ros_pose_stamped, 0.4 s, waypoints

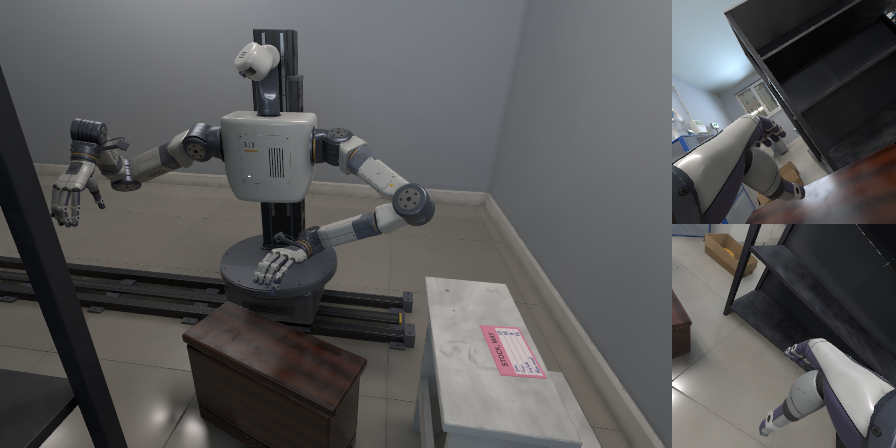R 374 -433 584, 0 0 -100, 100 0 0, 96, tips 15 -12 123, 21 106 124, 4 106 125, -13 107 122, -28 104 102. L 456 66 438, 72 -32 -62, -57 22 -79, 79, tips 15 -1 125, 21 -94 126, 4 -94 126, -12 -92 122, -28 -94 108. Base. Camera 1242 286 983, -91 -5 -42, -6 100 2
right_pose: {position: {x: 0.3745, y: -0.4335, z: 0.5841}, orientation: {x: 0.707, y: 0.707, z: 0.000, w: 0.000}}
right_gripper: {position: 0.0960}
right_thumb: {thumb_x: 0.0149, thumb_y: -0.0120, thumb_z: 0.1231}
right_index: {index_x: 0.0211, index_y: 0.1056, index_z: 0.1242}
right_middle: {middle_x: 0.0039, middle_y: 0.1063, middle_z: 0.1253}
right_ring: {ring_x: -0.0125, ring_y: 0.1067, ring_z: 0.1216}
right_little: {little_x: -0.0282, little_y: 0.1044, little_z: 0.1022}
left_pose: {position: {x: 0.4565, y: 0.0663, z: 0.4376}, orientation: {x: -0.502, y: 0.745, z: -0.370, w: 0.235}}
left_gripper: {position: 0.0785}
left_thumb: {thumb_x: 0.0151, thumb_y: -0.0006, thumb_z: 0.1250}
left_index: {index_x: 0.0210, index_y: -0.0939, index_z: 0.1256}
left_middle: {middle_x: 0.0041, middle_y: -0.0944, middle_z: 0.1255}
left_ring: {ring_x: -0.0123, ring_y: -0.0923, ring_z: 0.1215}
left_little: {little_x: -0.0279, little_y: -0.0937, little_z: 0.1076}
base: {forward: 0.0000, left: 0.0000, turn_left: 0.000}

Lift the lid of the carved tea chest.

left_pose: {position: {x: 0.4312, y: 0.0916, z: 0.3829}, orientation: {x: -0.499, y: 0.744, z: -0.375, w: 0.238}}
left_gripper: {position: 0.0666}
left_thumb: {thumb_x: 0.0152, thumb_y: -0.0052, thumb_z: 0.1248}
left_index: {index_x: 0.0210, index_y: -0.0872, index_z: 0.1253}
left_middle: {middle_x: 0.0042, middle_y: -0.0858, middle_z: 0.1256}
left_ring: {ring_x: -0.0123, ring_y: -0.0844, ring_z: 0.1215}
left_little: {little_x: -0.0274, little_y: -0.0868, little_z: 0.1090}
base: {forward: 0.0000, left: -0.0004, turn_left: 0.000}
